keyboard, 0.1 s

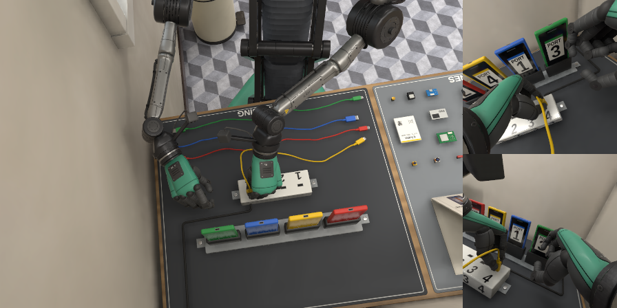R -136 911 228, 53 78 -35, 20 -51 -84, 16, tips 17 25 107, 17 68 107, 7 43 74, -10 40 66, -22 39 59. L -44 966 260, -28 96 -4, -18 -1 98, 0, tips 17 -39 124, 17 -56 126, 6 -45 63, -10 -43 56, -22 -42 51. Base. Camera 1021, -9 93 35, 100 10 0

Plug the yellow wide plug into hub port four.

R> x1
